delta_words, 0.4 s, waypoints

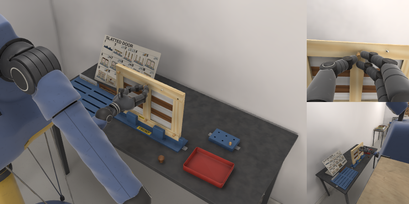R -51 1049 1358, 64 1 77, 77 0 -64, 1, tips 0 -12 176, 15 16 177, -15 6 176. Base. Camera 1331, 0 64 77, 100 0 0

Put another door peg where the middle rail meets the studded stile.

R right 6 up 1 away 8 tipnear 1 tipleft 1 close 1t500499500i500501500m500501500
